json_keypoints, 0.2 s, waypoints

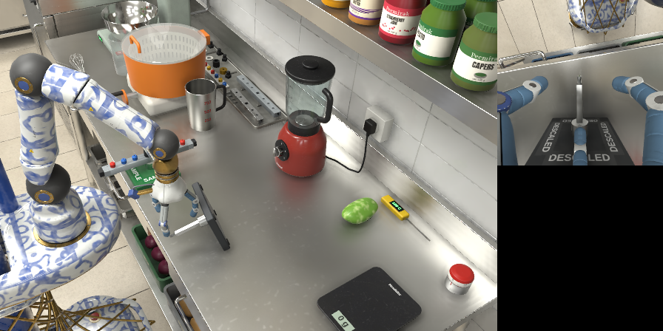R 323 -202 107, 0 0 -100, 64 77 0, 92, tips 0 -53 147, 46 27 147, -49 28 147. Base. Camera 27 -1113 1107, 38 65 -65, 87 -49 2
{"arm": {"points": [322.8, -202.1, 227.0, 287.3, -245.7, 107.1, 358.7, -159.2, 106.9], "thumb": [0.0, -53.0, 146.7], "index": [45.6, 26.6, 146.7], "middle": [-48.9, 28.3, 147.4]}, "base": [0.0, 0.0, 0.000]}

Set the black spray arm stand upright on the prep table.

{"arm": {"points": [346.1, -205.6, 227.8, 306.7, -253.0, 108.2, 384.1, -159.3, 107.3], "thumb": [0.0, -52.8, 146.7], "index": [46.4, 26.9, 146.7], "middle": [-60.9, 35.4, 144.7]}}
